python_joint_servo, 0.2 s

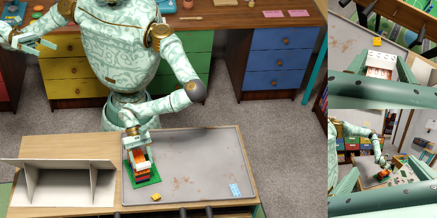R joints 56 42 -18 117 -78 80 -79, 416 -114 475, -7 99 -11, 91 11 39, 110. L joints 90 56 -113 117 64 -111 -19, 495 371 129, 48 56 -67, 76 -65 -1, 62. Torso joints 282. Base. Camera 1379 903 1490, -63 -31 -71, -47 88 2
right.servo_j([0.981, 0.733, -0.314, 2.038, -1.364, 1.392, -1.385])
right.gripper.move(0.110)
left.servo_j([1.563, 0.980, -1.974, 2.048, 1.108, -1.934, -0.329])
left.gripper.move(0.062)
torso.move(0.282)
base.move(0.000, 0.000, 0.000)

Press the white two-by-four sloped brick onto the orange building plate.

right.servo_j([0.981, 0.733, -0.313, 2.038, -1.363, 1.392, -1.387])
left.servo_j([1.544, 0.967, -1.981, 2.024, 1.054, -1.878, -0.370])
left.gripper.move(0.053)
